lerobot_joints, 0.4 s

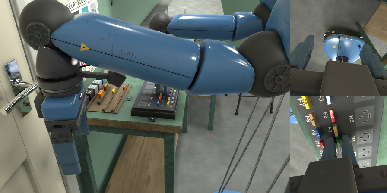R joints 5 -13 106 0 -94 -80, 356 -241 868, 0 0 -100, 97 -26 0, 16. L joints -5 21 87 0 -109 5, 558 171 988, 0 0 -100, 0 -100 0, 94. Torso joints 805. Base. Camera 438 538 1303, -2 -86 -51, -100 5 -4
{"right_j1.pos": 5.4, "right_j2.pos": -12.5, "right_j3.pos": 106.5, "right_j4.pos": 0.1, "right_j5.pos": -93.9, "right_j6.pos": -80.2, "right_grip.pos": 17, "left_j1.pos": -5.3, "left_j2.pos": 21.5, "left_j3.pos": 87.1, "left_j4.pos": 0.0, "left_j5.pos": -108.6, "left_j6.pos": 5.3, "left_grip.pos": 100, "t1.pos": 805.1, "forward.pos": 0.0, "left.pos": 0.0, "turn_left.pos": 0.0}

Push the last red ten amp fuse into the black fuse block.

{"right_j1.pos": 6.4, "right_j2.pos": -10.3, "right_j3.pos": 108.2, "right_j4.pos": 0.0, "right_j5.pos": -97.9, "right_j6.pos": -81.3, "right_grip.pos": 17, "left_j1.pos": -5.3, "left_j2.pos": 21.6, "left_j3.pos": 86.9, "left_j4.pos": 0.0, "left_j5.pos": -108.5, "left_j6.pos": 5.3, "left_grip.pos": 100, "t1.pos": 805.0, "forward.pos": 0.0, "left.pos": 0.1, "turn_left.pos": 0.0}
